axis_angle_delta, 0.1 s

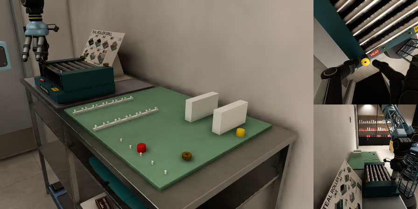R 558 284 171, 0 0 -100, -84 -55 0, 37, tips 0 -31 176, 30 125 157, 0 29 178, -30 125 157. Base. Camera -227 -853 384, 81 47 -36, 50 -86 0

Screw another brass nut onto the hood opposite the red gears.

position: 0.0 0.0 -0.4; rotation: 0.00 0.00 1.00 20.5; gripper: 3.7; thumb: 0.0 0.0 0.0; index: 0.0 0.0 0.0; middle: 0.0 0.0 0.0; ring: 0.0 -0.1 0.0
